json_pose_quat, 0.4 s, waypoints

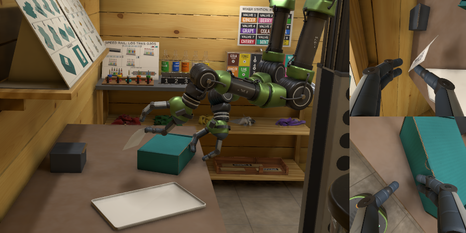R 447 118 843, 58 18 -79, 74 -53 42, 36, tips 0 -28 146, 12 26 147, -12 26 146. L 650 336 1020, 91 -2 -41, -41 1 -91, 24, tips 0 22 146, 12 -19 147, -12 -19 147. Base. Camera 646 1706 1422, -6 -96 -27, -100 5 3
{"right": {"position": [0.447, 0.118, 0.843], "rotation": [0.074, 0.815, 0.481, 0.315], "gripper": 0.036, "thumb": [0.000, -0.028, 0.146], "index": [0.012, 0.026, 0.147], "middle": [-0.012, 0.026, 0.146]}, "left": {"position": [0.650, 0.336, 1.020], "rotation": [0.381, -0.584, 0.601, -0.390], "gripper": 0.024, "thumb": [0.000, 0.022, 0.146], "index": [0.012, -0.019, 0.147], "middle": [-0.012, -0.019, 0.147]}, "base": [0.000, 0.000, 0.000]}

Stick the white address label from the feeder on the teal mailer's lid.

{"right": {"position": [0.445, 0.118, 0.844], "rotation": [0.073, 0.815, 0.481, 0.314], "gripper": 0.037, "index": [0.012, 0.028, 0.146]}, "left": {"thumb": [0.000, 0.022, 0.145], "index": [0.012, -0.019, 0.146], "middle": [-0.012, -0.018, 0.147]}}
